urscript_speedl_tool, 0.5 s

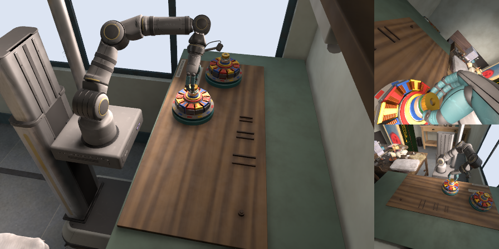R 23 624 857, 0 100 0, -38 0 -93, 30, tips 12 18 104, 20 61 105, 5 61 105. Base. Camera 765, 0 69 72, 100 0 0

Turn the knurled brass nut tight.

speedl(in_tool([0.002, 0.002, -0.002, 0.00, 0.00, -1.25]), a=5)
rq_move(142)
set_thumb([0.000, -0.003, 0.000])
set_index([0.000, 0.003, 0.000])
set_middle([0.000, 0.003, 0.000])
set_base([0.000, 0.000, 0.000])
